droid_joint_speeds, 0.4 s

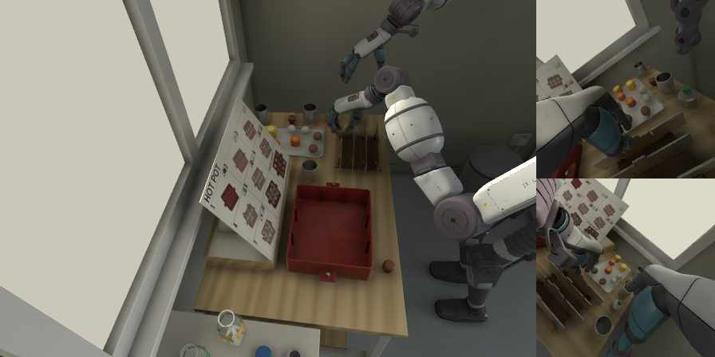R joints 95 84 -92 129 54 -48 42, 558 -347 214, 0 0 -100, 96 27 0, 119, tips 21 -14 152, 30 130 154, 6 130 155. L joints 48 4 -53 107 -7 -96 51, 621 -155 116, 7 0 -100, -100 1 -7, 12, tips 21 -42 153, 30 -74 155, 6 -74 154. Torso joints 506. Base. Camera 654 819 928, 18 -64 -74, -98 -18 -9

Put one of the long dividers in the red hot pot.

[0.00, 0.00, 0.00, -0.01, 0.01, 0.01, -0.01, 0.00, 0.000, 0.000, 0.000, 0.000, 0.000, 0.000, 0.000, 0.000, 0.000, 0.00, -0.01, -0.01, -0.02, -0.02, 0.01, 0.01, 0.90, 0.000, 0.000, 0.000, 0.000, 0.000, 0.000, 0.000, 0.000, 0.000, 0.000, 0.000, 0.000, 0.000]
